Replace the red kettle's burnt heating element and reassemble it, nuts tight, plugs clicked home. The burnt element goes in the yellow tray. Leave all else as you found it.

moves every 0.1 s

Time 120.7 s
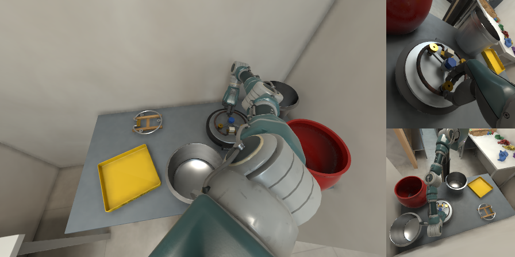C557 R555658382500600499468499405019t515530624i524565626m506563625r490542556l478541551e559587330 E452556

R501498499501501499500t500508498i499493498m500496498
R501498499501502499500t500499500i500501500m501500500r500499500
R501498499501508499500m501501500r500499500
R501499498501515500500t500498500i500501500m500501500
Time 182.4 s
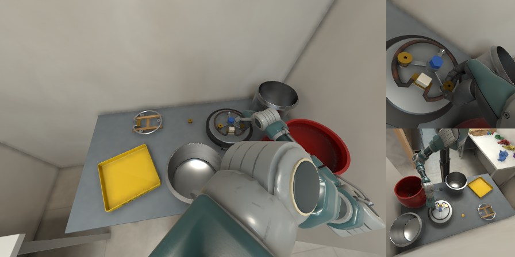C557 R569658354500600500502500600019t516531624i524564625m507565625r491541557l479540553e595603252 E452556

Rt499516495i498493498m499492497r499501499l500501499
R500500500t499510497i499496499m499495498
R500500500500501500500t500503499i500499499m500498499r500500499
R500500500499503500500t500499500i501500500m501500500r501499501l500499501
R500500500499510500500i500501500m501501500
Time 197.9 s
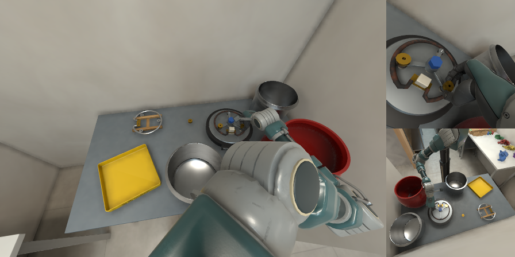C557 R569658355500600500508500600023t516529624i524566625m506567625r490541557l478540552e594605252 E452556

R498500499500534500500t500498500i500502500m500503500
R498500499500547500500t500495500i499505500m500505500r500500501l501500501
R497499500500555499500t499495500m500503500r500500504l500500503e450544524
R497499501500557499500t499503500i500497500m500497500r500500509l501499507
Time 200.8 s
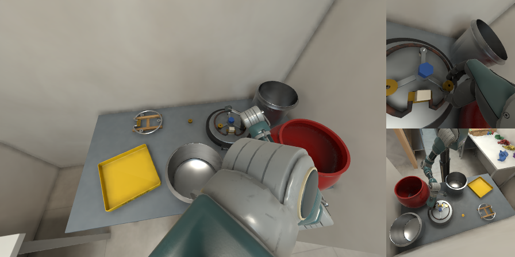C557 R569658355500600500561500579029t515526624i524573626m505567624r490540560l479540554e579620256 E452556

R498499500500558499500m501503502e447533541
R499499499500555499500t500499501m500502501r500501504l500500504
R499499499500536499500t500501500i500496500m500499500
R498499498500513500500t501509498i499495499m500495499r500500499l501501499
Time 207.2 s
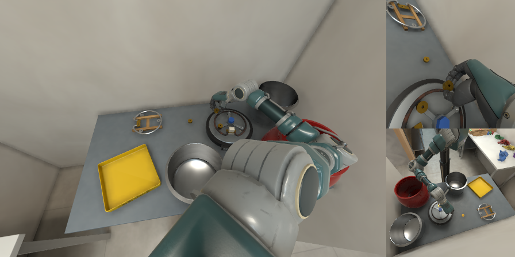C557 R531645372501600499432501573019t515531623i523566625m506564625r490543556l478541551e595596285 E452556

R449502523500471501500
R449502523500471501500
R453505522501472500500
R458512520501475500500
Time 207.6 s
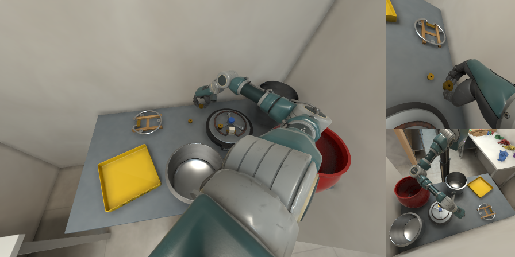C557 R512647381501600500409501541019t515531623i523566625m506564625r490543556l478541551e586589308 E452556

R465523516500479501500
R472536512500483501500
R478544508500487501500
R483544505501490500500
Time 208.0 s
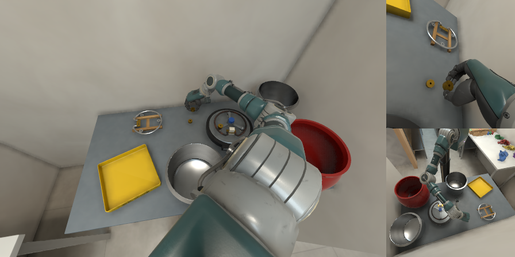C557 R501662386500600499402501519019t515531623i523566625m506564625r490543556l478541551e570597317 E452556

R488538503501493500500
R493530501
R497520500
R500509499t499512497i500495499m500493498
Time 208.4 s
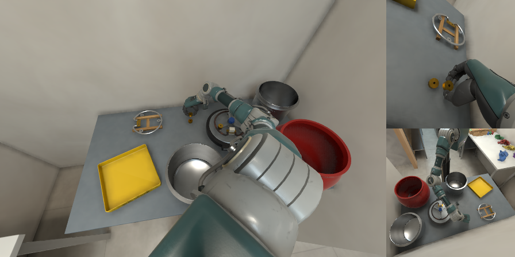C557 R498674387501600500401501514019t515531623i523566625m506564625r490543556l478541551e560604318 E452556

R500502498500500500500t499508498i500496499m500495498
hold
hold
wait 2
R501498499
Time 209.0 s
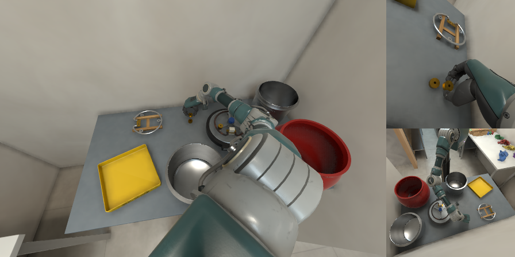C557 R498674387501600499401501514020t515530624i524566625m506564625r490543556l478541551e560605318 E452556

R502498498
hold
hold
hold
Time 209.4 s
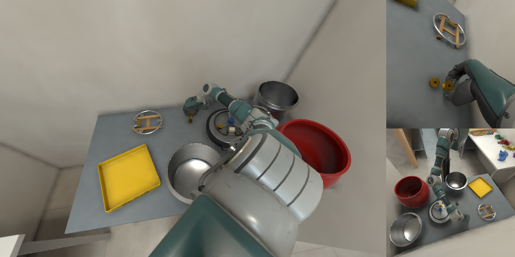C557 R498674387501600500401501514020t515530624i524566625m506564625r490543556l478541551e560605318 E452556

R500505499
R500511499
R499515499
R499514499
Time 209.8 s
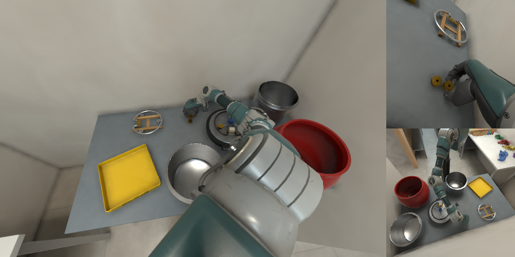C557 R498679387501600499401501514020t515530624i524566625m506564625r490543556l478541551e558606317 E452556

R500509499
hold
R500499498
hold
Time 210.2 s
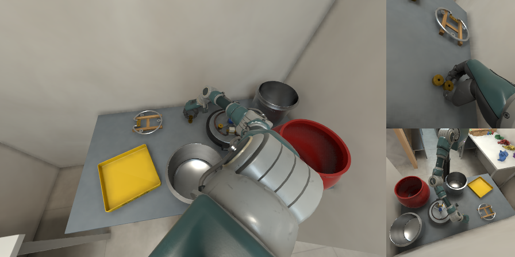C557 R498680387501600500401501514020t515530624i524566625m506564625r490543556l478541551e556607317 E452556

Rt501507498i499497499m500496498
Rt500502500i500499500m500499500
Rt500499500i500501500m500501500
Ri500501500m500501500
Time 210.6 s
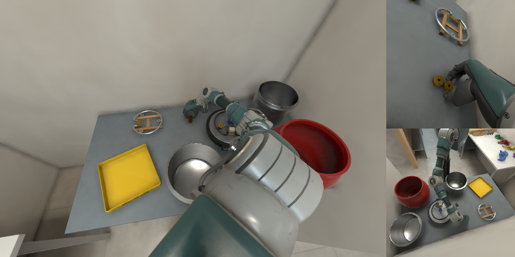C557 R498680387501600500401501514023t515529624i524567625m506565625r490543556l478541551e556607317 E452556

Rt500498500i500502500m500502500
Rt500498500i500503500m500503500
R500499499t500494500i500506500m500507500r500499501l500499501
Rt500493500r500500503
Ri500502500r500499504l500499504
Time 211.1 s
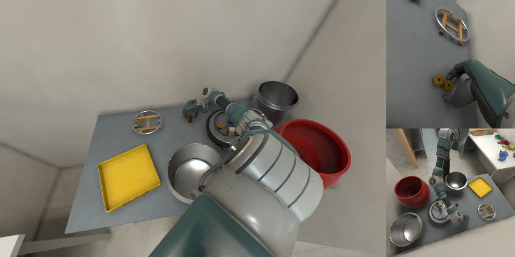C557 R498680387501600500401501514034t515523624i524573625m506571625r490543557l478541551e556607317 E452556

Rr500499503
R500497498r500498506l501499506
R500490498
R500480499i500501500m501501500r500499504l501499504
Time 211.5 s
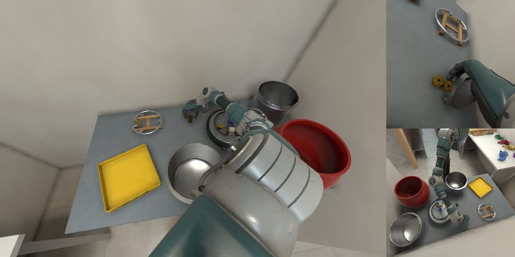C557 R498679387501600499401501514037t515521624i524573625m506573625r490541564l478539557e557607317 E452556

R501469498
R503462495500503500500r500500501
R508458485501509500500r500500501
R512456476501516500500
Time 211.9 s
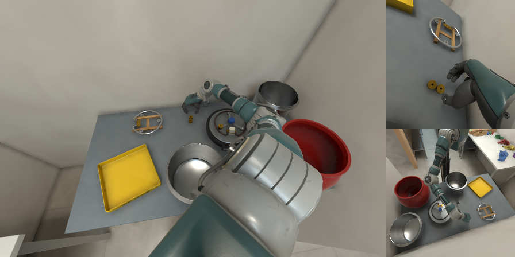C557 R499667386501600500401501517038t515521624i524574625m507574625r490540566l479539559e568601316 E452556

R515454469500519500500
R514456466499521501500e546467481
R516467460499526501500e537493464
R521480457499533500500e529517448
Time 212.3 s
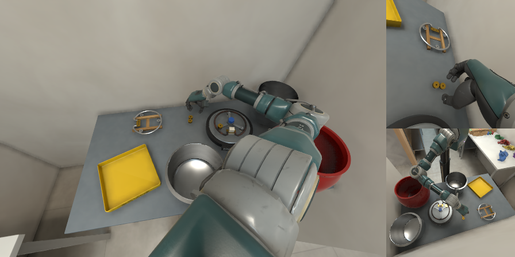C557 R506648372500600500412500548038t515521624i524574625m507574625r490540566l479539559e587590307 E452556

R529491457499540500500e521531437
R533498460500545500500e510536435
R534501466500547500500e498539439
R532501473500548499500
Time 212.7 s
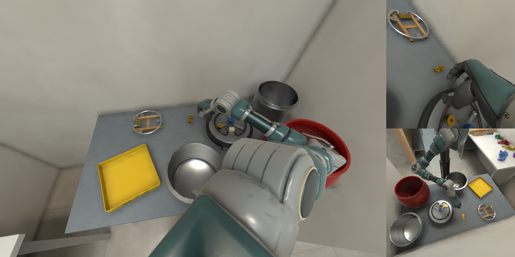C557 R518645357500600501454499589038t515521624i524574625m507574625r490540566l479539559e592603282 E452556

R531502481499547499500
R530501489499547499500
R529499498499547500500
R527498505499546500500
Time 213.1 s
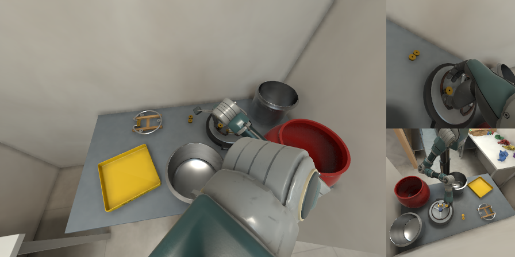C557 R531644353500600501518499598038t515521624i524574625m507574625r490540566l479539559e583616270 E452556

R523504508499540499500e471520512
R518512508499533499500e476515511
R510519504499520499500e484510504
R504521501499509500500e491506498
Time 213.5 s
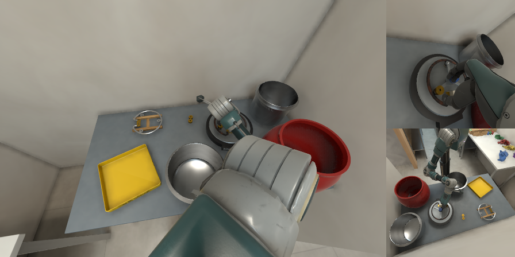C557 R539647356500600501559499581038t515521624i524574625m507574625r490540566l479539559e574623273 E452556

R500514499
hold
R499501499
hold
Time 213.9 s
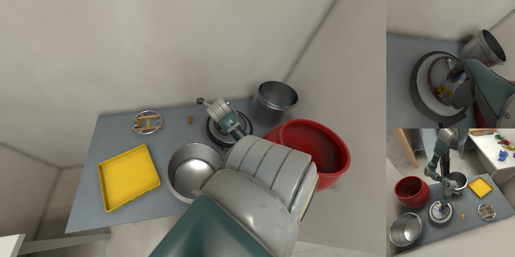C557 R540651356500600500562500579038t515521624i524574625m507574625r490540566l479539559e573624272 E452556

hold
hold
R499500499
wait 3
R499507499
R499514498t501507499i500497500m499497499r500500499
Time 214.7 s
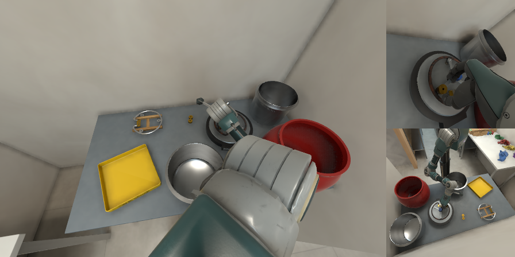C557 R539652356500600500562500579038t515521624i524574625m507574625r490540566l479539559e573624272 E452556

R499518497t500501500i500499500m500498500r501500500
R498517498t501504500i500499500m500498500r500500499
R499511498t501514497i499493499m500493499r500500498l500501498
Rt500501500i500500501m500499500r499500500l500501500
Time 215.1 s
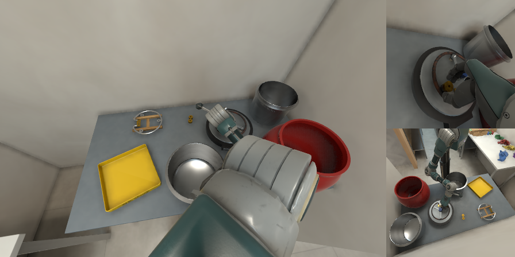C557 R539659356500600500562500579028t516528623i523570625m506570624r490540565l479539559e572625269 E452556

Rt501510498i500495499m500495499r500500499l500500499
Rt499494501i501500500m500500501r500500502l500500501
Ri500496500m500497501r500500501
Rm500497501
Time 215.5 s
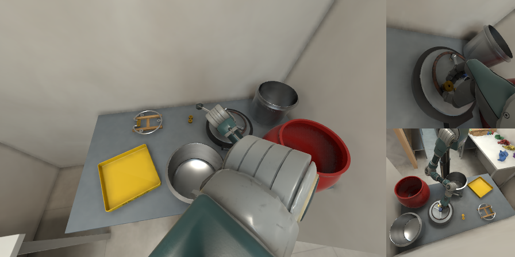C557 R539659356500600500562500579027t515525624i524567625m506566625r490540566l478539559e572625269 E452556

Rt500498501i500497501m500496501
Ri500499500m500497500
Rt501511498i499496499m500496498r500500499l501500499
Rt502523493i499491496m499491495r500500497l501500498
Rt503529489i498486495m499487493l501500497
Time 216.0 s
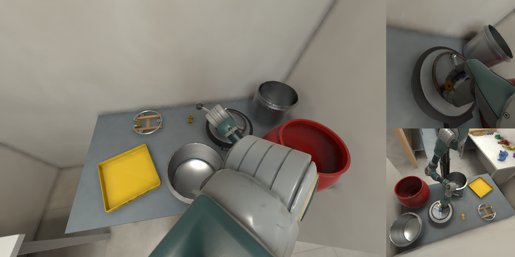C557 R539659356500600500562500579019t515530623i524565625m506563624r490540564l479540558e572625269 E452556

Rt503525490r500500497
Rt503526490i498485495m500486494r500500497l501500498
Rl501500498
Rr500500497l500500498
Rl500500498
hold
